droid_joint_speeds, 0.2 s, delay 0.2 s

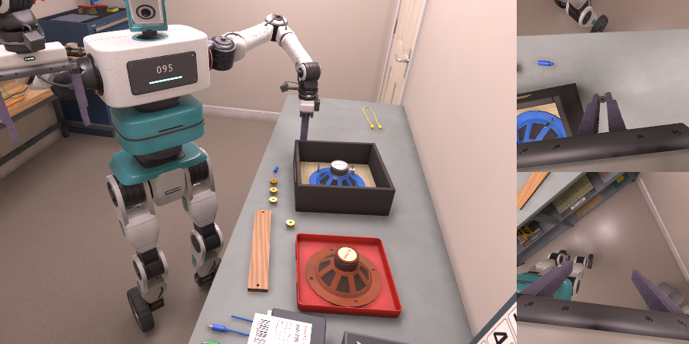R joints -2 120 36 116 -47 103 -139, 297 -325 360, 0 0 -100, 0 -100 0, 128. L joints 71 112 -87 128 -93 74 65, 243 472 67, 1 0 -100, -75 66 0, 15. Torso joints 401. Base. Camera 1121 -373 717, -67 49 -55, 58 82 2

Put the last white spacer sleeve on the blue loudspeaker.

[0.01, -0.01, 0.00, 0.01, 0.00, 0.01, 0.01, 0.00, 0.04, -0.77, 0.47, -0.33, 0.09, 0.51, -0.52, 0.90, 0.000, 0.000, 0.000, 0.00]
